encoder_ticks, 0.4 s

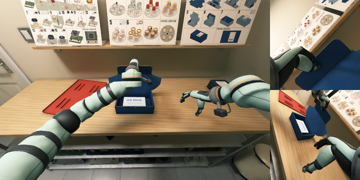R joints 49 91 -34 130 95 -64 49, 441 -249 180, 6 4 -100, 88 48 7, 70, tips 13 -2 104, 18 80 106, 4 80 105. L joints 71 20 -43 90 14 -89 89, 659 1 259, 73 0 -69, -69 0 -73, 0, tips 12 -36 103, 17 -46 105, 4 -46 105. Torso joints 249. Base. Head 0 33. Camera 144 -2 526, 77 1 -64, 0 -100 0
2607,3082,1665,3529,3133,1317,2600,70,13,-2,104,18,80,106,4,80,105,2854,2275,1559,3078,2210,1035,3056,0,12,-36,103,17,-46,105,4,-46,105,249,0,0,2048,2051,2422

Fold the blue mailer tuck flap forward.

2611,3079,1664,3527,3135,1313,2601,70,13,-2,104,17,81,106,4,81,105,2785,2303,1446,3112,1906,1100,3220,0,16,-62,88,16,-26,95,4,-35,99,249,0,0,2048,2053,2422
